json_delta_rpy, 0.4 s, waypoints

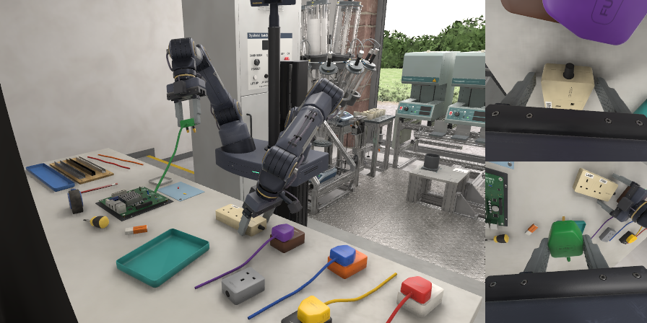R 573 129 288, 25 32 -91, -36 91 22, 47. L 560 365 18, -3 -41 -91, 100 -7 0, 88. Camera 1241 934 502, -71 -63 -32, -66 75 -3

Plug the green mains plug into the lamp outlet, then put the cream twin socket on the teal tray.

{"right": {"position": {"x": -0.1, "y": -0.1, "z": 0.2}, "grip": 0.34}, "left": {"position": {"x": -0.2, "y": -0.4, "z": 0.7}, "rotation": {"roll": -0.1, "pitch": 0.1, "yaw": 0.0}, "grip": 0.51}}
